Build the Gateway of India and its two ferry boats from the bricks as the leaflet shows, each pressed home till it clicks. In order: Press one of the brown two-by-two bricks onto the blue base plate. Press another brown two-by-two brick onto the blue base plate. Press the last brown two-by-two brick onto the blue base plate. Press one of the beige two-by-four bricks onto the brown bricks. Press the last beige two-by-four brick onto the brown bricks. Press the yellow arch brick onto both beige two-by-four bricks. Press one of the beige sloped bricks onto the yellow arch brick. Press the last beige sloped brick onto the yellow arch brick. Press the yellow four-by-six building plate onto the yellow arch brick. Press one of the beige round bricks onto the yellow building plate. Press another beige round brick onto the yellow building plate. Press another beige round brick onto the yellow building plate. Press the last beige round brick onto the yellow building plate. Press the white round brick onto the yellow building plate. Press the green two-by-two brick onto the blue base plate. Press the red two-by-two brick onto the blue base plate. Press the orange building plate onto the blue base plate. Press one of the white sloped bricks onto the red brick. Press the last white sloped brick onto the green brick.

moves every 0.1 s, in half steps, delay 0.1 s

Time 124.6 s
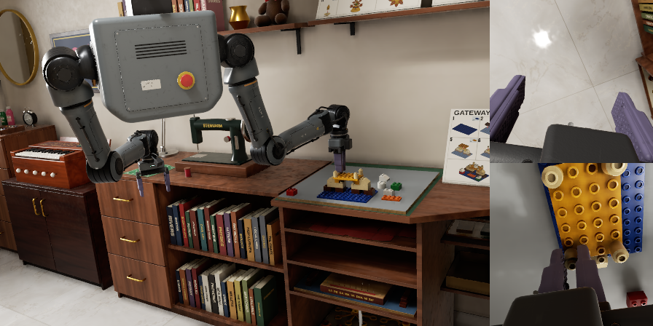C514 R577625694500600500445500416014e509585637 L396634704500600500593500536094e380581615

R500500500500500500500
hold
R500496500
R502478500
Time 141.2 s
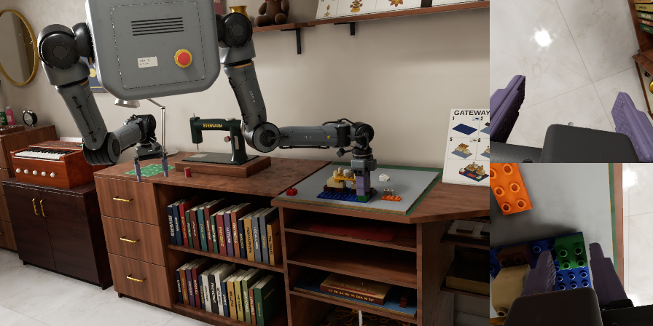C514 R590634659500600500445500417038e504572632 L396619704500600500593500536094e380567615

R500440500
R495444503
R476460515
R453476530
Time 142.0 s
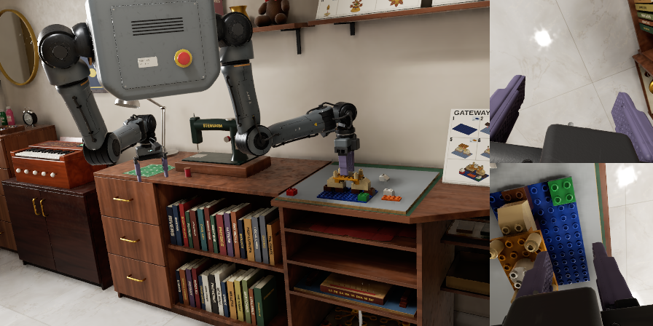C514 R573620669501600500444500417044e493573625 L396619704500600500593500536094e380567615

R412508554
R413518552502502500500 L500500500
R415528553
R415536553
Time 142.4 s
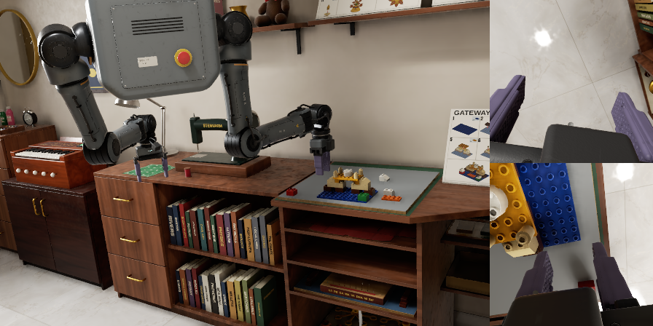C514 R553622681500600500443500418044e487573620 L396619704500600500593500536094e380566615

R417538551500502502500
R422538547
R436534540
R451528531
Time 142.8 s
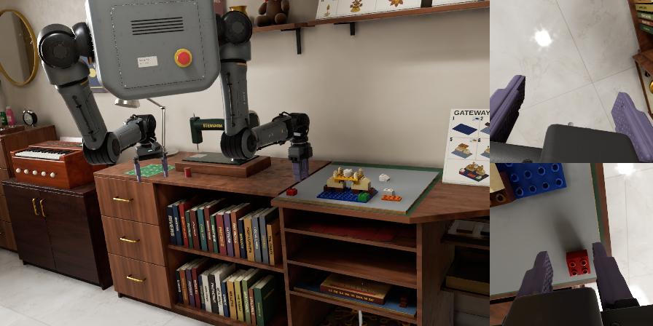C514 R536631692500600499442499418044e486573618 L396619704500600500593500536094e380566615

R470524519
R485520509
R495512503
R500502502
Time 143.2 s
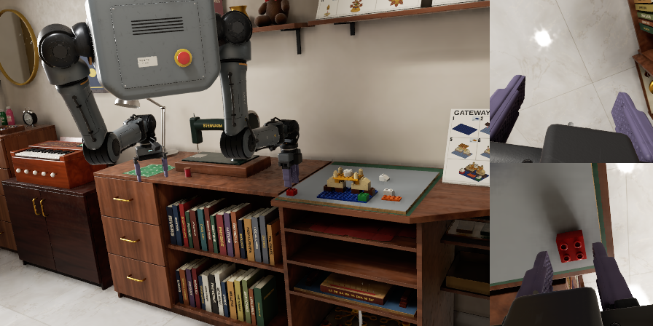C514 R530636696500600500442500418044e485573619 L396619704500600500593500536094e380566615

hold
hold
R500514498500502500500
R500528498
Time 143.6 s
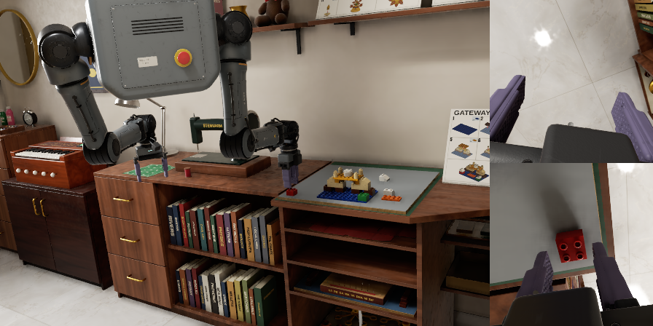C514 R530636696500600500442500418044e484573619 L396619704500600500593500536094e380566615

R500530500
R500526500
R500516500
hold
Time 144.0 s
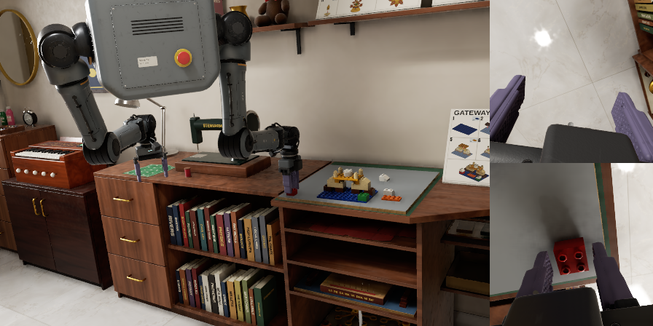C514 R530642696500600500441500419044e483573621 L396619704500600500593500536094e380566615

hold
R500500500500500498460
R500500500500500500460
R500500500500500500460
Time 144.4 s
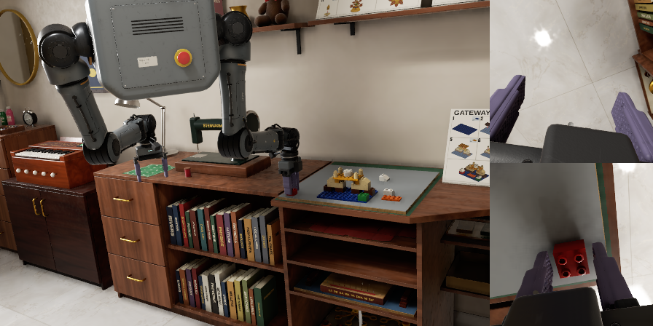C514 R530643696500600500441500419044e483573621 L396619704500600500593500536094e380566615

hold
R500500500500500500460
R500500500500500500469
R502498499
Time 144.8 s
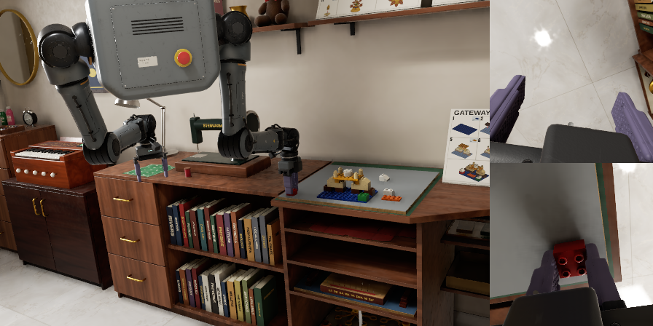C514 R530643696500600500441500419031e483573621 L396619704500600500593500536094e380566615

R515486491
R531474483
R555476468500498500500
R576484459500496500500
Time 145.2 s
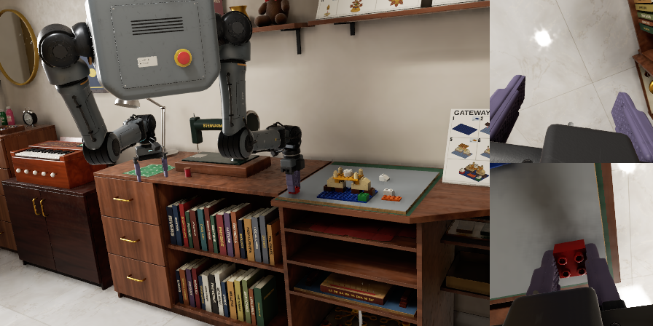C514 R535639693500600500442500419030e484573620 L396619704500600500593500536094e380566615

R583490455500496500500
R581494454
R565500463500498500500
R546504474
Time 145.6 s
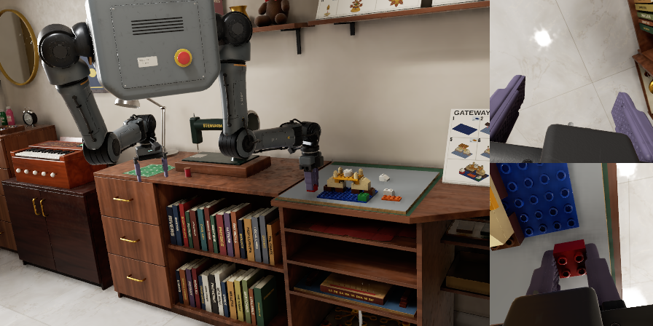C514 R553637683500600500444500417030e485573625 L396619704500600500593500536094e380566615

R524506487
R507508496
R500506500
R500504500
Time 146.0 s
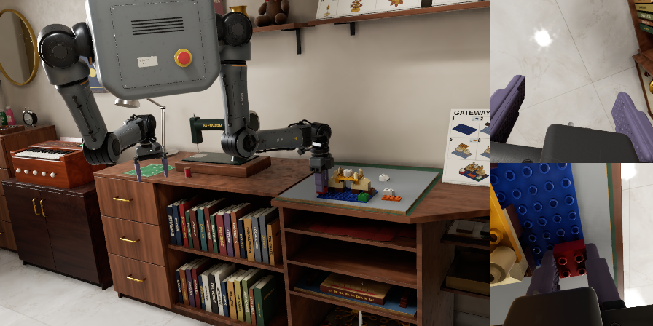C514 R557639681500600500444500417030e486573626 L396619704500600500593500536094e380566615

hold
hold
hold
R500502500500498500500
hold
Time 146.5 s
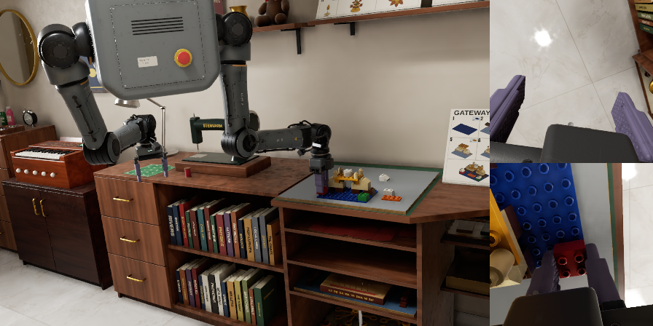C514 R557639681500600500444500417030e486573626 L396619704500600500593500536094e380566615

R498506500
R498508500
R500510500
R500512500
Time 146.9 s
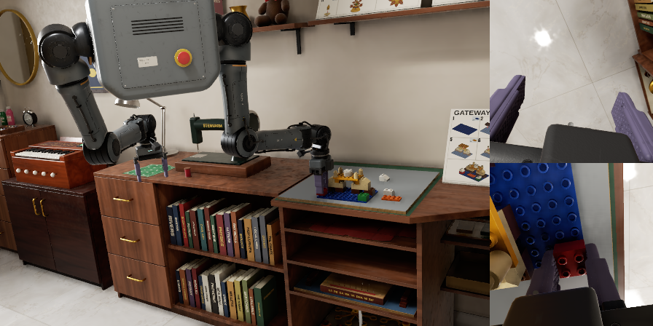C514 R557640681500600500445500417030e486573626 L396619704500600500593500536094e380566615

R500514500
R500516500
R500514500
hold
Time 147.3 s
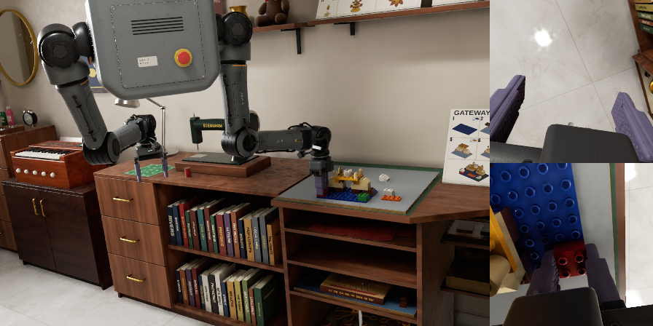C514 R557641681500600500445500417030e486573626 L396619704500600500593500536094e380566615

hold
R500508500
R500500500500500500510
R500500500500500500508
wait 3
R500498500
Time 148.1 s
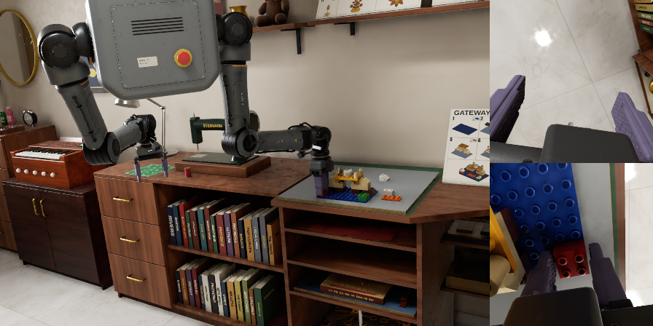C514 R557641681500600500445500417038e486573626 L396619704500600500593500536094e380566615

R500494500
R500476500
R500456500500500500538
R500444500
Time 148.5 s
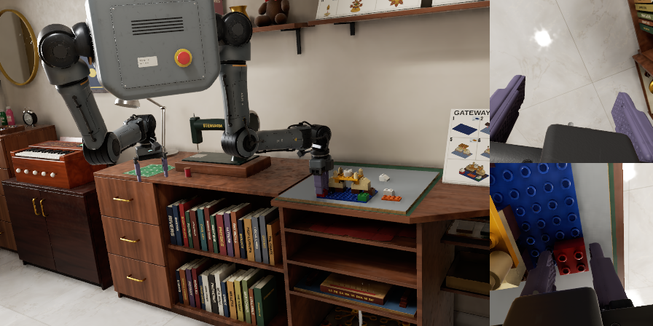C514 R557637681500600500445500417038e487573625 L396619704500600500593500536094e380566615

R500440500
R502438500
R507442498500496500500
R528458488500478500500
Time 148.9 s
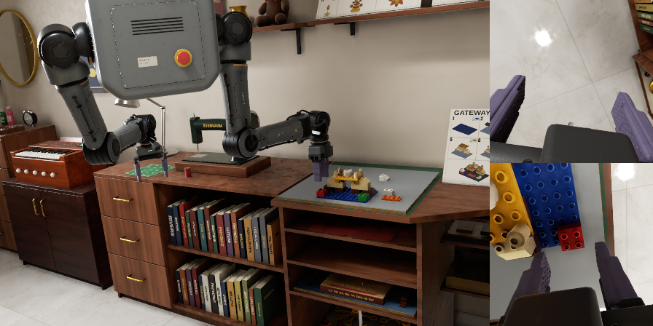C514 R557624681500600500445500416064e488573623 L396619704500600500593500536094e380566615

R550474480500458500500
R573488471500442500500
R589496465500430500500
R594500462500424500500
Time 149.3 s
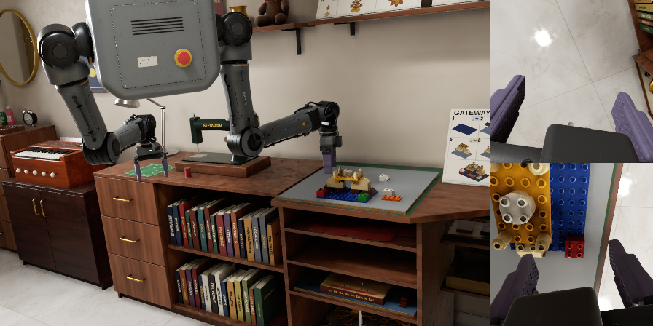C514 R570619675500600500478500402076e494573630 L396619704500600500593500536094e380566615

R594500462500424500500
R595500460498424500500
R594502462499424498500
R592518461500426498500
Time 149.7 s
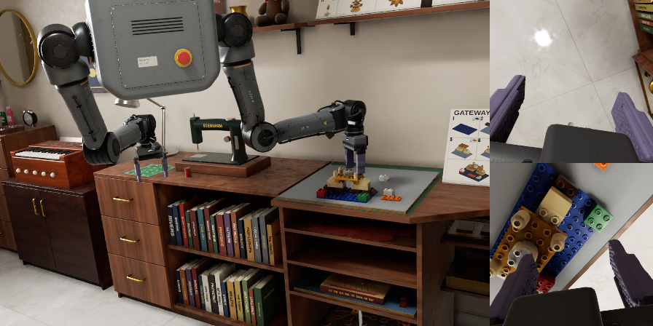C514 R591619667500600500536500407076e509570636 L396619704500600500593500536094e380566615

R587534464500430500500
R574548469500440500500
R562554474500452498500
R542552480500464498500
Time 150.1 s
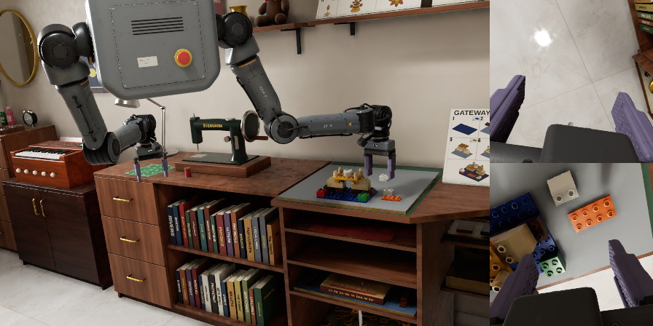C514 R609627659499600500577501436076e526564634 L396619704500600500593500536094e380566615

R528542488500476498500e544478480
R514528495
R503514497
R498508500500500500500
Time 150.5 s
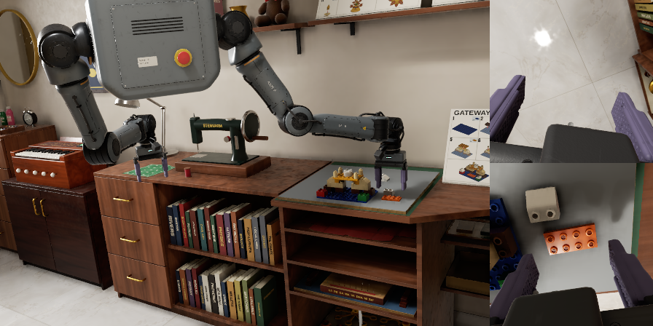C514 R615635657500600501586500448076e532561631 L396619704500600500593500536094e380566615

hold
hold
hold
hold
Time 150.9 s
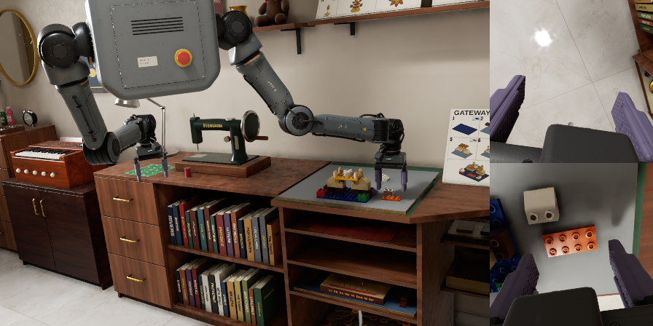C514 R615636657500600500586500448076e532561631 L396619704500600500593500536094e380566615

hold
hold
R500516502
R500530502
R500532500
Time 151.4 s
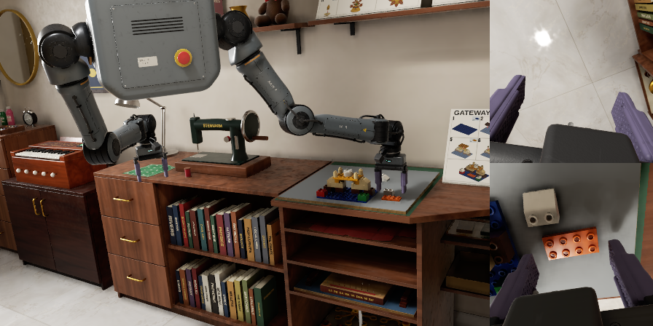C514 R614639657500600501586501448076e533560630 L396619704500600500593500536094e380566615

R500530500
R500518500
hold
hold
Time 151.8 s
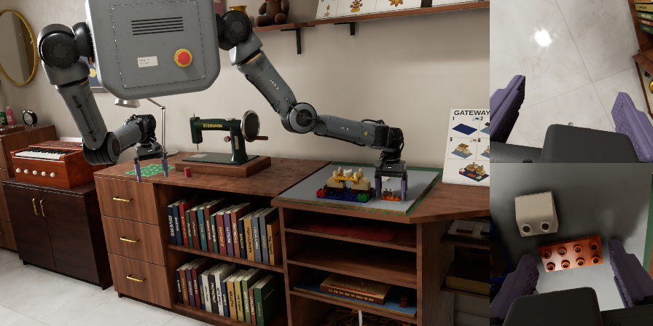C514 R614643657500600500586500448076e535560630 L396619704500600500593500536094e380566615

R500500500500498500460
R500500500500498500460
R500500500500500500460
hold
hold
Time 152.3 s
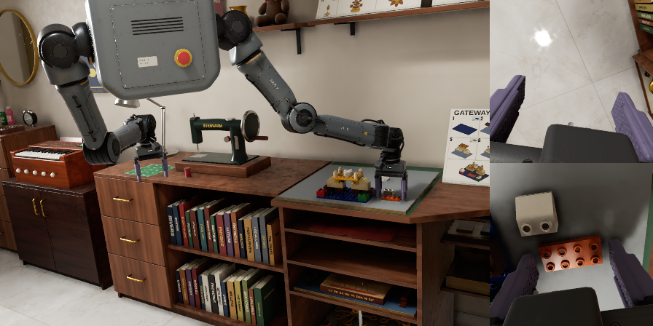C514 R614643657500600500586500449070e535560630 L396619704500600500593500536094e380566615

R500500500500500500460
R500500500500500500460
R500500500500500500490
R500500500500500500490
R500500500500500500490e492504506
